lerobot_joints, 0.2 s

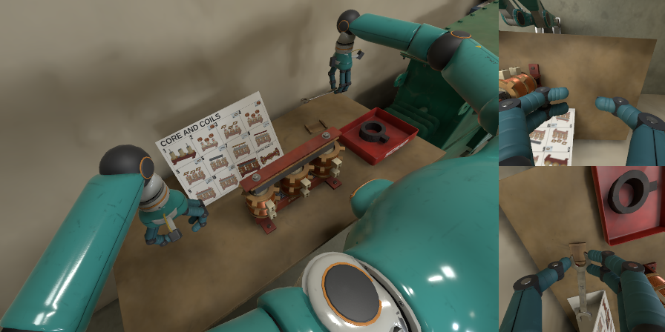R joints 90 59 -60 57 89 -96 -149, 607 -346 191, -3 6 -100, -97 23 4, 22, tips 0 -24 146, 12 16 145, -12 14 144. L joints 105 111 -77 123 110 -92 -54, 343 390 283, -2 1 -100, 1 100 1, 34, tips 0 26 129, 12 -25 131, -12 -25 130. Torso joints 452. Base. Camera 49 304 755, 60 -22 -77, -51 -84 -16
{"right_j1.pos": 89.9, "right_j2.pos": 59.0, "right_j3.pos": -59.7, "right_j4.pos": 57.3, "right_j5.pos": 89.2, "right_j6.pos": -96.0, "right_j7.pos": -149.0, "right_grip.pos": 18, "right_thumb_x.pos": 0.0, "right_thumb_y.pos": -24.3, "right_thumb_z.pos": 145.7, "right_index_x.pos": 11.5, "right_index_y.pos": 16.2, "right_index_z.pos": 144.9, "right_middle_x.pos": -11.5, "right_middle_y.pos": 14.1, "right_middle_z.pos": 144.3, "left_j1.pos": 105.2, "left_j2.pos": 110.6, "left_j3.pos": -77.4, "left_j4.pos": 123.4, "left_j5.pos": 110.4, "left_j6.pos": -92.0, "left_j7.pos": -53.7, "left_grip.pos": 27, "left_thumb_x.pos": 0.0, "left_thumb_y.pos": 26.4, "left_thumb_z.pos": 129.3, "left_index_x.pos": 11.5, "left_index_y.pos": -25.1, "left_index_z.pos": 131.1, "left_middle_x.pos": -11.5, "left_middle_y.pos": -25.2, "left_middle_z.pos": 130.3, "t1.pos": 451.9, "forward.pos": 0.0, "left.pos": 0.0, "turn_left.pos": 0.0}

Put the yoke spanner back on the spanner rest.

{"right_j1.pos": 85.9, "right_j2.pos": 56.5, "right_j3.pos": -60.7, "right_j4.pos": 55.1, "right_j5.pos": 87.9, "right_j6.pos": -90.7, "right_j7.pos": -150.4, "right_grip.pos": 6, "right_thumb_x.pos": 0.0, "right_thumb_y.pos": 8.6, "right_thumb_z.pos": 131.2, "right_index_x.pos": 11.5, "right_index_y.pos": -8.8, "right_index_z.pos": 133.2, "right_middle_x.pos": -11.5, "right_middle_y.pos": -10.9, "right_middle_z.pos": 130.1, "left_j1.pos": 105.1, "left_j2.pos": 110.5, "left_j3.pos": -77.4, "left_j4.pos": 123.4, "left_j5.pos": 110.4, "left_j6.pos": -92.0, "left_j7.pos": -53.7, "left_grip.pos": 27, "left_thumb_x.pos": 0.0, "left_thumb_y.pos": 26.8, "left_thumb_z.pos": 129.8, "left_index_x.pos": 11.5, "left_index_y.pos": -25.9, "left_index_z.pos": 131.0, "left_middle_x.pos": -11.5, "left_middle_y.pos": -25.3, "left_middle_z.pos": 130.3, "t1.pos": 452.1, "forward.pos": 0.0, "left.pos": 0.0, "turn_left.pos": 0.0}
